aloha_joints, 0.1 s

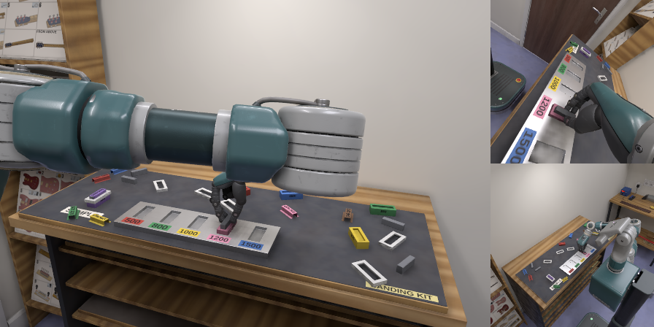R joints 76 78 -92 100 124 -62 -76, 431 -279 54, -2 4 -100, 8 100 4, 9, tips 16 34 125, 24 56 126, 7 59 125, -10 43 57, -22 41 52. Torso joints 710. Base. Camera -243 -544 456, 89 30 -36, 32 -95 1
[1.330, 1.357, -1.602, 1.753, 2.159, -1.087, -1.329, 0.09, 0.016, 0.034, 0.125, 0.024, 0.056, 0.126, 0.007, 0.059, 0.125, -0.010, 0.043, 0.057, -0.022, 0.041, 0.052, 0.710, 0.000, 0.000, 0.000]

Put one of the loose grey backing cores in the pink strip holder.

[1.329, 1.360, -1.602, 1.755, 2.160, -1.088, -1.330, 0.11, 0.016, 0.033, 0.125, 0.025, 0.057, 0.126, 0.007, 0.059, 0.125, -0.010, 0.043, 0.057, -0.021, 0.041, 0.052, 0.710, 0.000, 0.000, 0.000]
